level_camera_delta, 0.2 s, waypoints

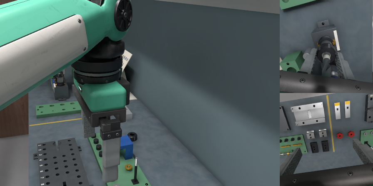R -53 234 331, 0 100 0, -42 0 91, 110. L -411 419 1281, 0 100 0, -100 0 2, 41. Base. Camera 568, 2 38 93, 100 -6 0

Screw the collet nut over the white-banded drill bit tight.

R500500500 L500500500500513500490 B500500500
